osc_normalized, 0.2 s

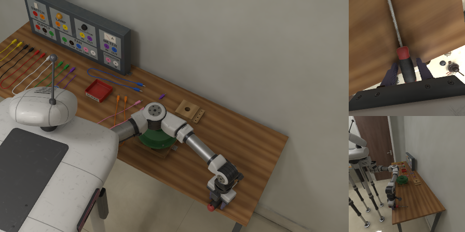R 394 -556 15, 0 0 -100, -43 -90 0, 50. Base. Camera -461 -525 1569, 61 14 -78, 32 -94 8

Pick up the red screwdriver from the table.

[-0.001, 0.000, 0.000, -0.008, -0.016, -0.002, 0.10, 0.000, 0.000, 0.000]
